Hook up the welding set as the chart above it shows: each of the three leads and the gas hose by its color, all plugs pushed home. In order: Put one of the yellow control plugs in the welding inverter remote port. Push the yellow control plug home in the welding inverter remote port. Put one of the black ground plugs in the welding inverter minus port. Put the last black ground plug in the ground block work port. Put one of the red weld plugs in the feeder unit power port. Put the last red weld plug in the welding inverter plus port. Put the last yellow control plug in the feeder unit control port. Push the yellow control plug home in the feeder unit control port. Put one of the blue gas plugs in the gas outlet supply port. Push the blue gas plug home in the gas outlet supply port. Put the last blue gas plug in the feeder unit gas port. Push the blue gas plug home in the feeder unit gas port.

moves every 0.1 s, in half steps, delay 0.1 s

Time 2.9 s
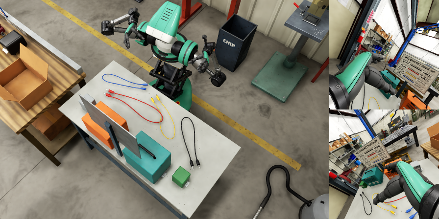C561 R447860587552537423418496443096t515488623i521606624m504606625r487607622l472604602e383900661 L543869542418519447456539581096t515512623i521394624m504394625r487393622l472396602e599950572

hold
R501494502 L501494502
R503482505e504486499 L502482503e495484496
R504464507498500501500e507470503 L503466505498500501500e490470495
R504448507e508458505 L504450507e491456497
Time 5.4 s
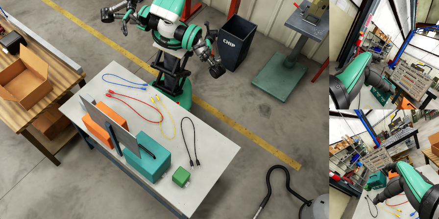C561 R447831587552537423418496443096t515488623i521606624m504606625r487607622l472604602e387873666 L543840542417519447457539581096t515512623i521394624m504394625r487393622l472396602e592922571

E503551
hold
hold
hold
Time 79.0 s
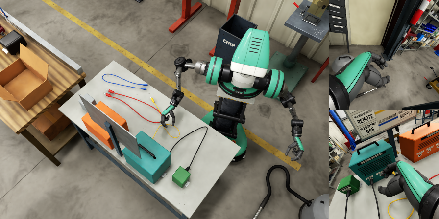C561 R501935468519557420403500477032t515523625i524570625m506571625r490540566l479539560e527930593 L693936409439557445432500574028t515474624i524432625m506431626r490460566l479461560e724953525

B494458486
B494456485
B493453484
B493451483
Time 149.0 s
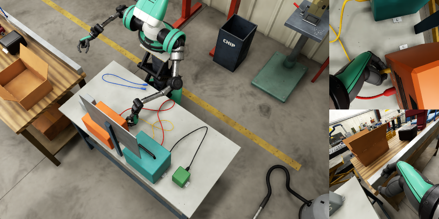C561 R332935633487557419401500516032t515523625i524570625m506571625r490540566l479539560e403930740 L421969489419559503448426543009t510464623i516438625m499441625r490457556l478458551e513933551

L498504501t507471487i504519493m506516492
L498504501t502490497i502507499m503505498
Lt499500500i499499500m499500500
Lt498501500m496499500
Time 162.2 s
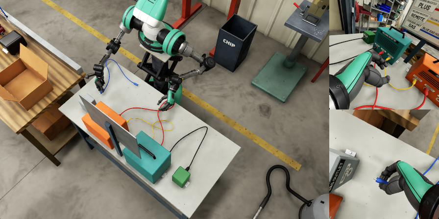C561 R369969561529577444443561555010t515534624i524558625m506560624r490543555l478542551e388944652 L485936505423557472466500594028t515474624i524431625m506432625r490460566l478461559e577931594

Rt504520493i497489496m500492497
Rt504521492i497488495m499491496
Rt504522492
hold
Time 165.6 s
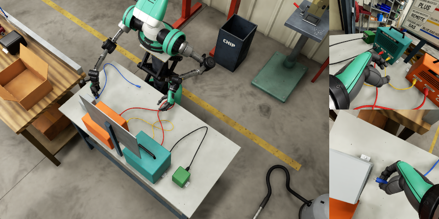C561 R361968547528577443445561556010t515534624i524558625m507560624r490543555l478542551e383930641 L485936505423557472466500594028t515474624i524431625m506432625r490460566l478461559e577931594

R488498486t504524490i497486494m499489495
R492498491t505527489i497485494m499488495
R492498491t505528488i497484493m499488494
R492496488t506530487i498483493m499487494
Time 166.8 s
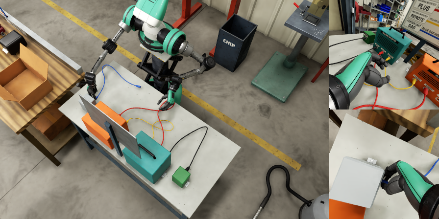C561 R356967541527578444446561558005t510537623i525555624m502561624r490543555l478542551e386921632 L485935505423557472466500594028t515474624i524431625m506432625r490460566l478461559e577931594

Rt503510494i497495498m501490495
Rt502502499i498500500m500494497r500500501l500499501
Rt503497502i500501501m503497499l501499501
Rt502493504i500503501m502499500r500499502l501499502
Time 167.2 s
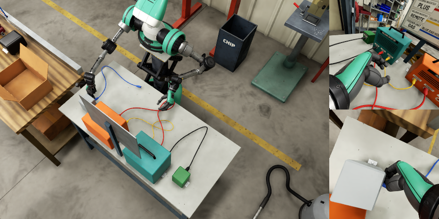C561 R355967541527578444446561558000t515559614i522546620m504554621r490543556l478542551e386921632 L485936505423557472466500594028t515474624i524431625m506432625r490460566l478461559e577931594

Rt501488506i500504502m501500501r500499502l501499502
Rt500483508i500507503m501503502r500499503l500499502
Rt500478510i501509505m501505503l500499502
Rt499478508i502509505
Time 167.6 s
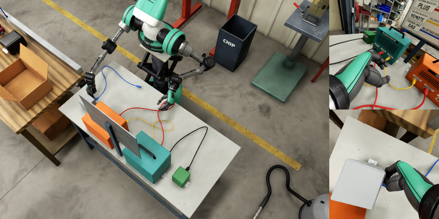C561 R355967541527578444446561558000t515558614i522547621m505555622r490542559l479541553e386921632 L485936505423557472466500594028t515474624i524431625m506432625r490460566l478461559e577931594

Ri502509505
Rt498478507i503509505
Ri504508505m501505503r500499506l501499505
Rt497481508i504505504
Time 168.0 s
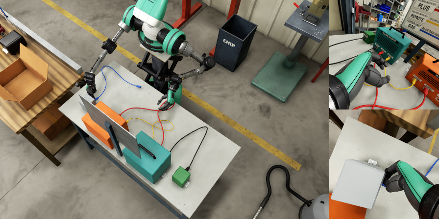C561 R355966541526578443446561558000t515556614i522547622m505556623r490542560l478540554e386921632 L485936505423557472466500594028t515474624i524431625m506432625r490460566l478461559e577931594

R505508493t497481507
R500508500499500498500i504506503
Rt496482505i504507502
Rt496483505
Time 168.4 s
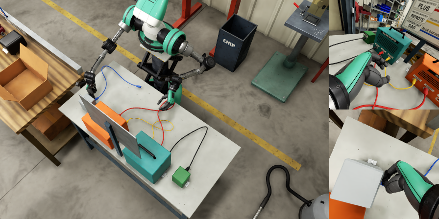C561 R355966542527578443446561558000t515552615i524546624m505554623r490541566l479539559e385922634 L485936505423557472466500594028t515474624i524431625m506432625r490460566l478461559e577931594

Rt495483504
R499500498500500500500t495482504
Rt500492502
Rt502492502i502504501m500499499
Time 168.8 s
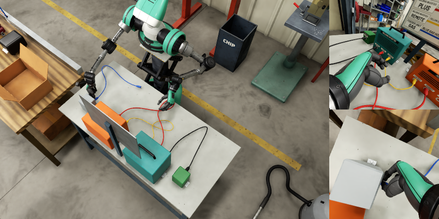C561 R355966542527578443446561558002t510536619i524546624m506561626r490541566l479539559e385923634 L485936505423557472466500594028t515474624i524431625m506432625r490460566l478461559e577931594

Rt502498502i501501501m500497499r500500499l500500499
Rt502500501i501501500r500500497l500500498
Rt502505500i500499500m500497499
Rt502505500i500502501l500501498
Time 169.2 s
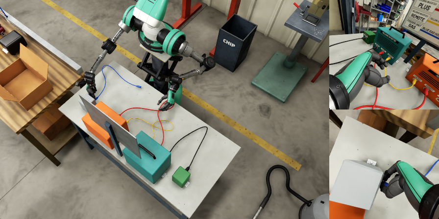C561 R355967542527578443446561558006t512531621i524545624m506558625r490541564l479539558e385923634 L485936505423557472466500594028t515474624i524431625m506432625r490460566l478461559e577931594

hold
Rt501501501i499499500
hold
Rt501500501
Rt501501501i499498499
hold
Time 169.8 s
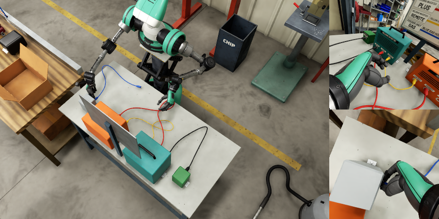C561 R355967542527578443446561558001t514535622i523545624m506557624r490541563l479540556e385923634 L485936505423557472466500594028t515474624i524431625m506432625r490460566l478461559e577931594

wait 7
R501496504
R502492509500500503500t501500500i500502500m500501500r500500501l500500501
R502490509500502513500t501497501i501510502m500504501r500500502l500500502
R505490506498502523500i501514501l500499503
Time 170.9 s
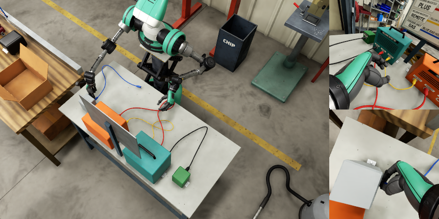C561 R355966543527578443446561558001t515535623i523545624m506557624r490541563l479540557e384923635 L485936504423557472466500594028t515474624i524431625m506432625r490460566l478461559e577931594

R510490502496502530500t500494502i501517502m500507501r500500502l500500502
R511492504498502531500t500498501i500509500m500502500l500500501
R510492502499502533500t500494500i499509500m500506500
R511492501496502530500t500496500
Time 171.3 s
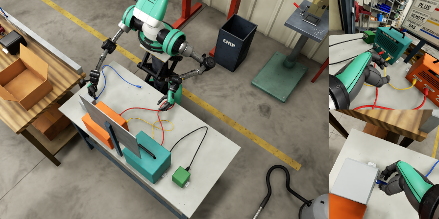C561 R356964544511580441436551558017t515530625i524562626m506563625r490541565l478539559e383928639 L485936505423557472466500594028t515474624i524431625m506432625r490460566l478461559e577931594

R508496501497502518500i500504500
R503498500
hold
R499500498500500500500
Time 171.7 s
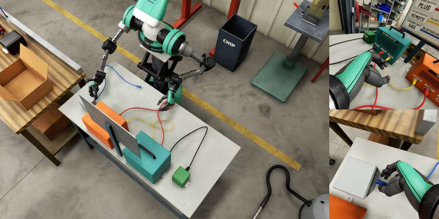C561 R357963544499580440431543558026t515527624i524567625m506567625r490541566l478539559e384930641 L485936505423557472466500594028t515474624i524431625m506432625r490460566l478461559e577931594

R500500500
hold
R501500502
R503512500
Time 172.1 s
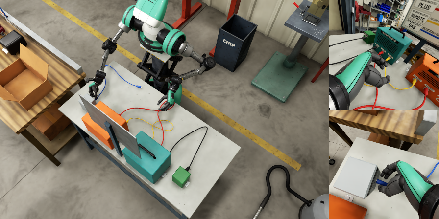C561 R357963544499580440431543558026t515527624i524567625m506567625r490541566l478539559e384930640 L485936505423557472466500594028t515474624i524431625m506432625r490460566l478461559e577931594

R504524499
R506528495
R506520495
R506512495
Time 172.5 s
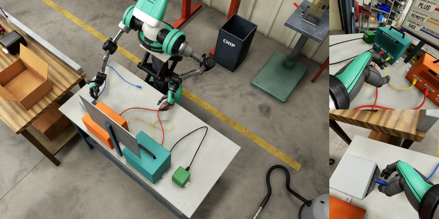C561 R358967543499580440431543558026t515527624i524567625m506567625r490541566l478539559e385931640 L485936505423557472466500594028t515474624i524431625m506432625r490460566l478461559e577931594

R504506499
hold
hold
R500500500
Rt500506500i500495500m500495500
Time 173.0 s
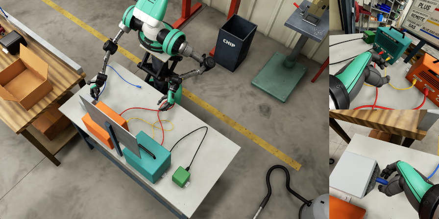C561 R359969543499580440431543558026t515527624i524567625m506567625r490541566l478539559e385932640 L485936505423557472466500594028t515474624i524431625m506432625r490460566l478461559e577931594

R500500500i500490500
Rt500506500i500495500m500495500
Rt500505500i500495500m500495500
Rt500500499i500499500m500495500
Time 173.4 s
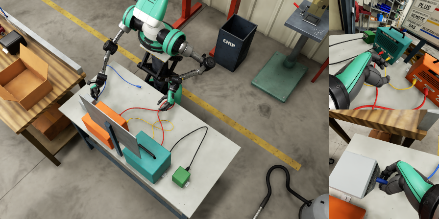C561 R359969543499580440431543558014t515532625i524561625m506562625r490541566l478539559e385932640 L485936505423557472466500594028t515474624i524431625m506432625r490460566l478461559e577931594

Rt501515495i498491497m500494497r500500499l501500499
Rt503529487i497485494m499488493r500500497l501500497
Rt505536482i496482492m499485491
Rt505536481i497481491m499484491r500500497
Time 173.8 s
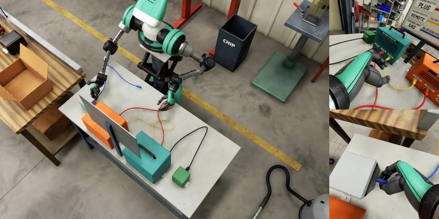C561 R359969543499580440431543558009t515535624i524559625m506560625r490541564l479539558e385932640 L485936504423557472466500594028t515474624i524431625m506432625r490460566l478461559e577931594

Rt505537481i497479491m500483491r500500497l500500498
Rt505536481l500500498
Rt505534483i494482492m499484491r499500497l500501498
Rt504530486i492486494m496486493r499500497l500501498
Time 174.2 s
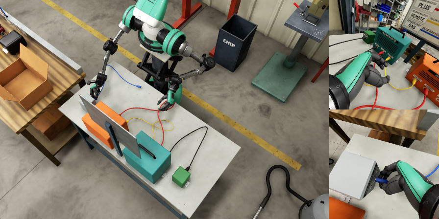C561 R358969543499580440431543558008t515535624i529557625m510560624r491540560l479540555e385932640 L485936505423557472466500594028t515474624i524431625m506432625r490460566l478461559e577931594

Rt503525490i493489496m496489495l500501498
R502498499500502500500t506534483i495482493m497484492r500501498l500501498
R500500497503506497500t507538480i496480491m498482490l500501498
R499500496505508496500t507538479i496479490r500501499
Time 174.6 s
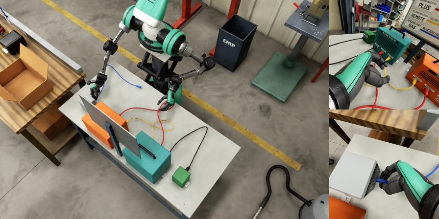C561 R359969543498580440431543559009t515535624i524559625m507560625r490541558l478541552e385932640 L485936505423557472466500594028t515474624i524431625m506432625r490460566l478461559e577931594

R498502494r500501499
R498502494i500478490
R495502494i502478490r500501499
R493500492
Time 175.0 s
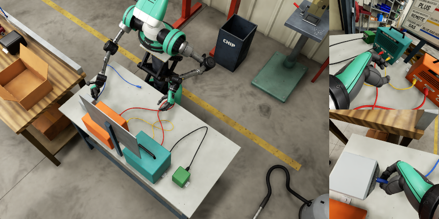C561 R359969542498581442434542562008t514535623i525558625m508560624r490542556l478542551e387930637 L485936505423557472466500594028t515474624i524431625m506432625r490460566l478461559e577931594

Ri493482492m497481490r500501499
hold
Ri497480491
R498502494
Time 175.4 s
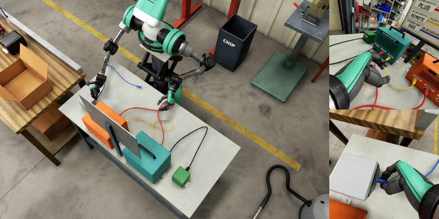C561 R358968542498581442434542562009t512536623i521559625m507560624r490543556l478542551e387930637 L485936505423557472466500594028t515474624i524431625m506432625r490460566l478461559e577931594

hold
hold
Rt510537479i494481491m498480489
R497500490
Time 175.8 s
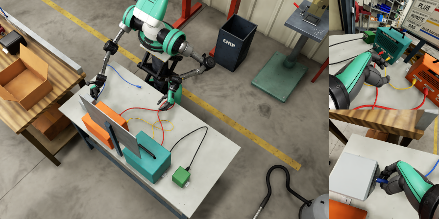C561 R358969542498581442434542562008t513536623i526558625m507560625r490543556l478542551e387930637 L485936505423557472466500594028t515474624i524431625m506432625r490460566l478461559e577931594

R495498488
R494498490t511537480i497479490m501481490
R491500487
R490500485
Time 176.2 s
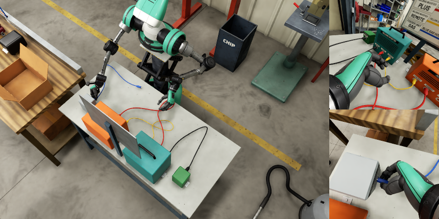C561 R358968541498582442434542562008t512536623i521559625m507560625r490543556l478542551e387929636 L485936505423557472466500594028t515474624i524431625m506432625r490460566l478461559e577931594

R490500482t512537480i499478490m497480489
R490500482
hold
Ri502477490m504483491
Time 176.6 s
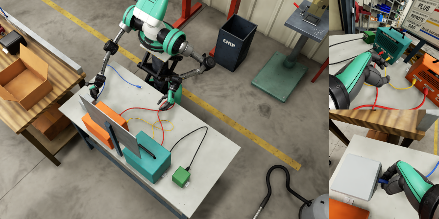C561 R357968540498582442434542562008t510536623i517559625m500560624r490543556l478542551e388928635 L485936505423557472466500594028t515474624i524431625m506432625r490460566l478461559e577931594

hold
Rt510537480i501479491m505482491
hold
R494500487
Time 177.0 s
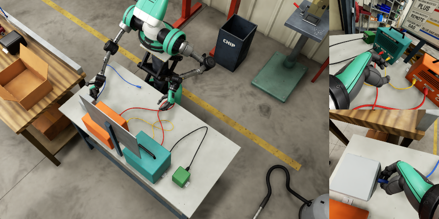C561 R357968541498582442434542562007t511536623i525557625m508561625r490543556l478542551e388928635 L485935505423557472466500594028t515474624i524431625m506432625r490460566l478461559e577931594

R498502491
R499504496
R502504499
R503504500t505522491i497489496m496489495
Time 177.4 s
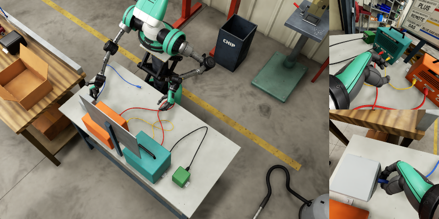C561 R357968541498581442434542562007t511536623i525557625m511561625r490543556l478542551e387929636 L485936505423557472466500594028t515474624i524431625m506432625r490460566l478461559e577931594

Rt500502500i500499500m499499500
Rt499499500i500501500m500501500
Rt500499500i500501500m501501500
Rt500499499i500502499m501501499
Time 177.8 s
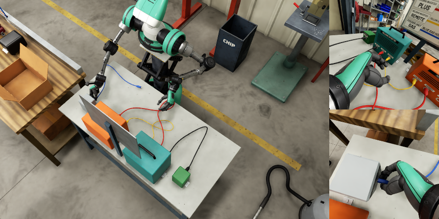C561 R357968541498581442434542562012t511534623i525559625m510562626r490543556l478542551e387929636 L485936505423557472466500594028t515474624i524431625m506432625r490460566l478461559e577931594

Rt500498499i500502499m501502499
Rt501492500i500507500m500507499r500499502l500499501
Rt503492501i500508500m498506500r500498506l500500503
Rt503495502i498505501m496502501r500499505l500499503
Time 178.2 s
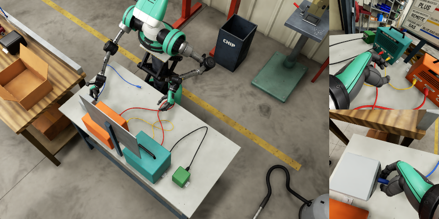C561 R358969541498581442434543562021t511529623i525565625m511567624r490542557l478541552e387929636 L485936504423557472466500594028t515474624i524431625m506432625r490460566l478461559e577931594

Rt503499501r500499503l501498506
Rr500500502
Rt501500500i500499500m499499500r500500502l500500503
Rm499500500r500500502l500500502
